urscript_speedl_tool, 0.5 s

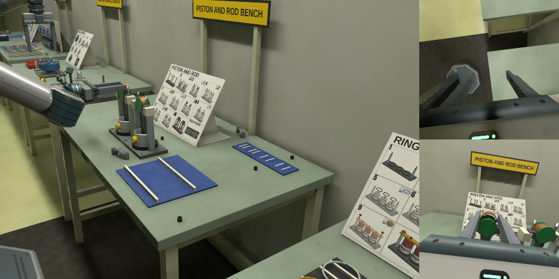R -368 378 1496, 83 0 55, 55 0 -83, 50. L -806 275 1802, 0 100 0, 82 0 58, 100. Base. Camera 604, 0 38 92, 100 -1 0

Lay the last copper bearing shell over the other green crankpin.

speedl(in_tool([-0.004, 0.001, 0.001, 0.00, 0.01, -0.01]), a=5) # right
rq_move(175) # right
speedl(in_tool([0.000, 0.000, 0.000, 0.00, 0.00, 0.00]), a=5) # left
rq_move(56) # left
set_base([0.000, 0.000, 0.000])
